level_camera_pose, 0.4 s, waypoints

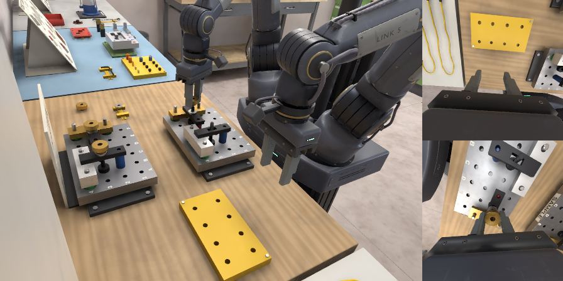R -19 414 792, 0 100 0, -55 0 -83, 32. L 155 367 444, 0 100 0, -46 0 89, 50. Base. Camera 540, 5 57 82, 100 -8 0
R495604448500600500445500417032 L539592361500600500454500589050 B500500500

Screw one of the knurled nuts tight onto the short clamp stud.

R495606448499600500445500417000
